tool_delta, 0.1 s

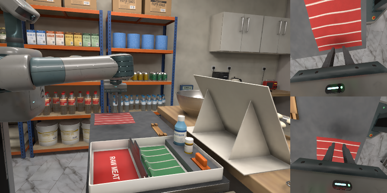R -171 303 1131, -1 100 5, -97 0 -23, 32. L -222 304 1350, 1 100 -5, -97 0 -23, 32. Base. Camera 387, 0 18 98, 100 -3 0

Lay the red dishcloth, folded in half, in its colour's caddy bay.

R499500507500500500500 L500501507500500500500 B500500500
